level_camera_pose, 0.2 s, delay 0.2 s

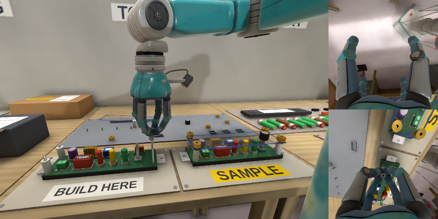R -28 134 285, 0 100 0, -39 0 -92, 6, tips 0 -9 122, 9 0 122, 0 10 122, -11 0 121. L -446 -91 -215, 0 100 0, 70 0 72, 126, tips 0 73 123, 73 0 123, 0 -73 123, -73 0 123. Base. Head -46 17. Camera 1057, 0 29 96, 100 0 0
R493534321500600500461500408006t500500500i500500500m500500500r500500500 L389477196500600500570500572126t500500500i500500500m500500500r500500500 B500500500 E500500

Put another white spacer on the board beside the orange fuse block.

R493536321500600500461500408000t500515491i479500486m500478486r519500488 L388477196
